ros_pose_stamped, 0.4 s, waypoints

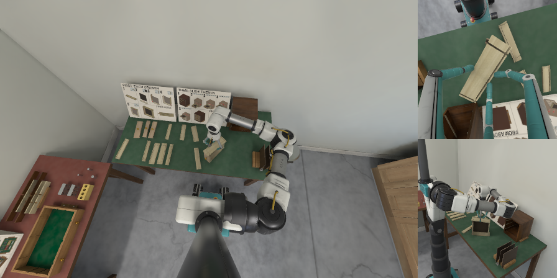R 428 17 178, -3 -1 -100, 68 73 -3, 46, tips 0 -43 199, 15 16 197, -17 16 197. Base. Camera 37 1 1180, 39 5 -92, 12 -99 0
pose: {position: {x: 0.4284, y: 0.0168, z: 0.1778}, orientation: {x: -0.364, y: -0.931, z: 0.009, w: 0.014}}
gripper: {position: 0.0459}
thumb: {thumb_x: 0.0000, thumb_y: -0.0426, thumb_z: 0.1991}
index: {index_x: 0.0148, index_y: 0.0163, index_z: 0.1968}
middle: {middle_x: -0.0168, middle_y: 0.0163, middle_z: 0.1965}
base: {forward: 0.0000, left: 0.0000, turn_left: 0.000}

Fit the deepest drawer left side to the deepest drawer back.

pose: {position: {x: 0.4283, y: 0.0178, z: 0.1668}, orientation: {x: -0.365, y: -0.931, z: 0.008, w: 0.014}}
gripper: {position: 0.0390}
thumb: {thumb_x: 0.0000, thumb_y: -0.0416, thumb_z: 0.1991}
index: {index_x: 0.0147, index_y: 0.0162, index_z: 0.1977}
middle: {middle_x: -0.0168, middle_y: 0.0162, middle_z: 0.1975}
base: {forward: 0.0000, left: -0.0001, turn_left: 0.000}
